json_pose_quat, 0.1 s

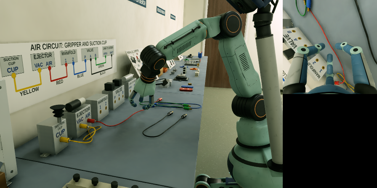R 456 156 78, 33 -43 -84, -11 87 -48, 31, tips 0 -24 147, 21 12 147, -20 11 146. Base. Camera 176 1053 371, 28 -92 -26, -96 -29 0
{"arm": {"position": [0.456, 0.156, 0.078], "rotation": [0.149, -0.092, 0.955, -0.238], "gripper": 0.031, "thumb": [0.000, -0.024, 0.147], "index": [0.021, 0.012, 0.147], "middle": [-0.020, 0.011, 0.146]}, "base": [0.000, 0.000, 0.000]}

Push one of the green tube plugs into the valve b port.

{"arm": {"position": [0.434, 0.119, 0.076], "rotation": [0.086, 0.060, 0.967, -0.233], "thumb": [0.000, -0.023, 0.147], "index": [0.021, 0.012, 0.146], "middle": [-0.021, 0.011, 0.146]}}
